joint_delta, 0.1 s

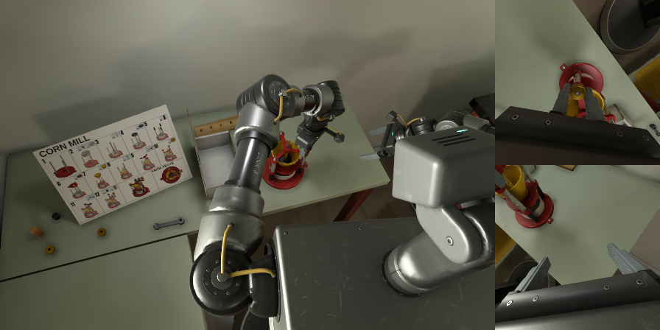R joints 71 50 -100 89 -30 4 -115, 586 -260 136, 31 54 -79, 87 -50 0, 108. L joints 94 -12 -127 65 -57 18 -143, 555 -23 170, 0 0 -100, -71 70 0, 27. Torso joints 874. Base. Camera -38 243 1128, 49 -6 -87, -7 -100 2

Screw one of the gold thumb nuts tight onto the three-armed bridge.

L500501501503500498502515 B500500500
